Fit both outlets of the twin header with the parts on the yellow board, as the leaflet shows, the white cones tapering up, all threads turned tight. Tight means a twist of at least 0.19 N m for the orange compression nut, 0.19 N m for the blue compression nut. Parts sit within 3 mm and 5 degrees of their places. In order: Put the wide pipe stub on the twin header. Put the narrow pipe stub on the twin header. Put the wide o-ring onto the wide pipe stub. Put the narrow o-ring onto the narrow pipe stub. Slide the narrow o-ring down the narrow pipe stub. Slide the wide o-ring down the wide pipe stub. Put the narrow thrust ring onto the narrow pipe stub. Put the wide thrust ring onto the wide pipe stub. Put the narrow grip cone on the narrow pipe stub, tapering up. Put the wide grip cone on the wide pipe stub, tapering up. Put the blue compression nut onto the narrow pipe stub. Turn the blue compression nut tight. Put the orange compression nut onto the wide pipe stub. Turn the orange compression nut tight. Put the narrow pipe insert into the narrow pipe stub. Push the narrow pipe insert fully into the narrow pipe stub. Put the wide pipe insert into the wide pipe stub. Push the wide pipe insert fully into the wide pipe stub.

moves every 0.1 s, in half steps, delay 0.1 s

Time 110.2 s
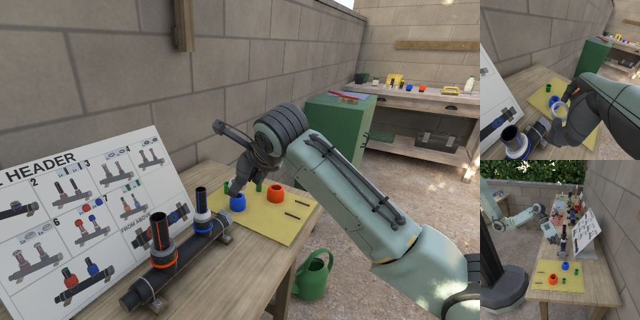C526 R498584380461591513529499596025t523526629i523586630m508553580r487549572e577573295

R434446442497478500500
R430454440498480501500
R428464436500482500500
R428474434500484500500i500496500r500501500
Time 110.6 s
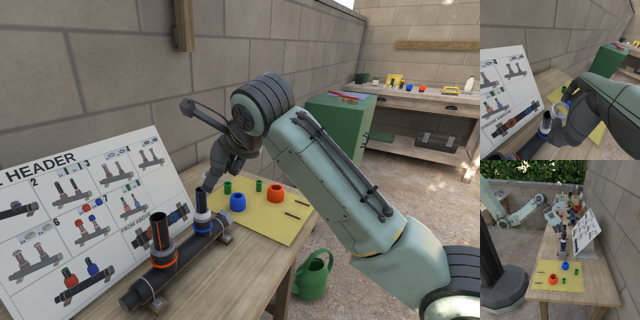C526 R483572367460591506515500599025t523526629i523586630m508553580r487549572e568570296

R432488436498486501500t500502499i500497500m500500501
R438500444498488501500i500496499
R453510457t500503499
R469512471498496501500t500502499
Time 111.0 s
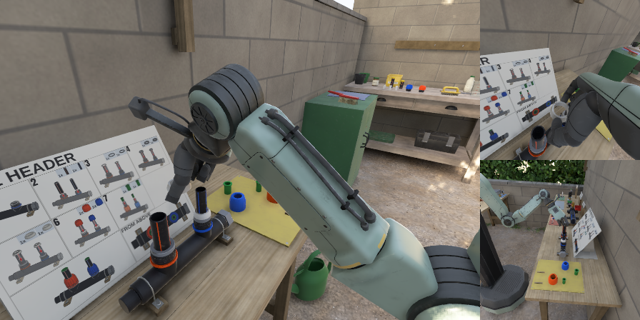C526 R469571353460591502505500600025t523526629i522586631m508553581r487550572e561568294

R485508486
hold
Rm500499501r500499501
hold
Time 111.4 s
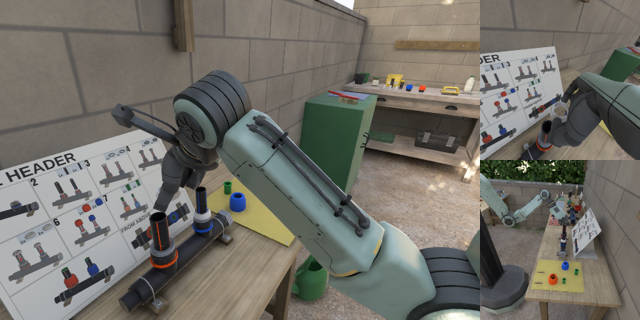C526 R466572350459591501504500600025t523526629i522586631m508553581r487550572e559568293

R499500498
R492506486
R484514475
R482526469
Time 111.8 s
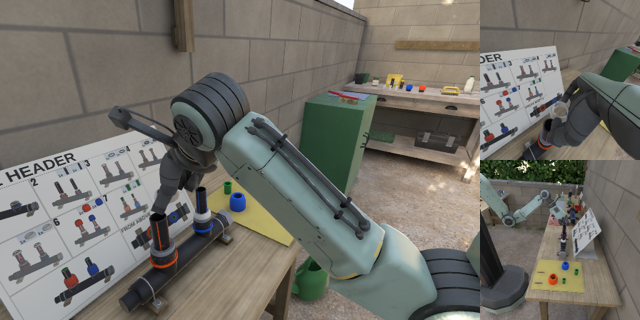C526 R465573348459591501504500600024t523526629i522586631m508552582r487549573e559568292

R484534472
R490532483
R496528495
R500530500
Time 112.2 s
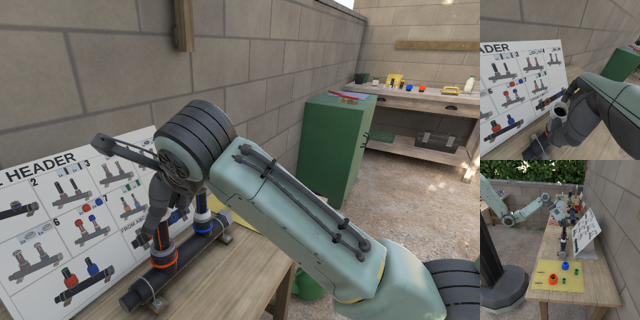C526 R462580344459591501504500600024t523526629i522586631m508552582r487549573e560569289

R501538502
R500548500
R500554500
R502550499
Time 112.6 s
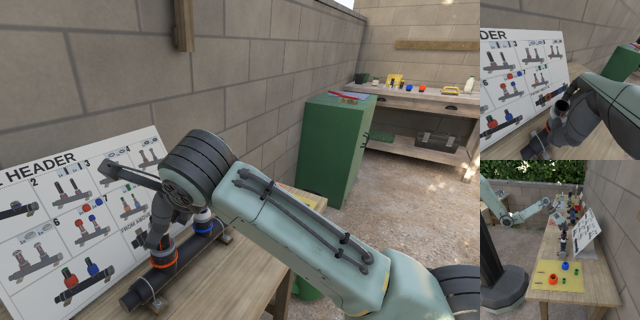C526 R462589344459591501504500600024t523526629i522586631m508552582r487549573e563570288

R503540500
R500528500
R500520500
R500510500
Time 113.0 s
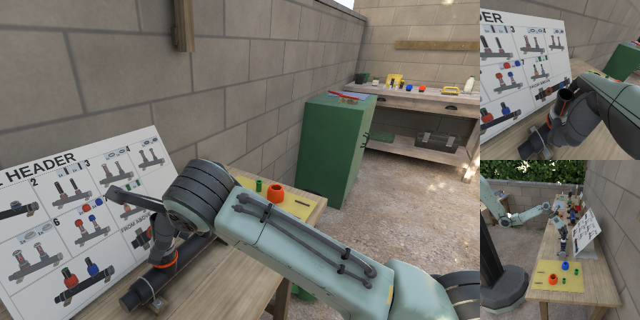C526 R462597344459591501504500600024t523526629i522586631m508552582r487549573e566571287

hold
hold
R500510500t499503499
R500520500t499505498i501494498m500501498r500501498
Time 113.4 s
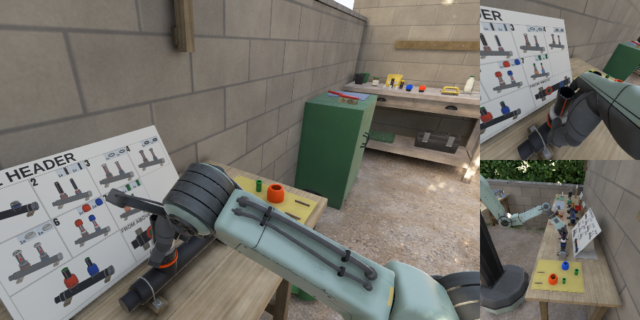C526 R462598344459591501504500600024t523526629i522586631m508552582r487549573e567571287

R502528499502500499500t499506498i501493498m500501497r500501497
R502536499t499505499i501493499m500500497
R500536500t498503500i500494500m500500499r500500499
R500536500498500497500m500500502r500500502
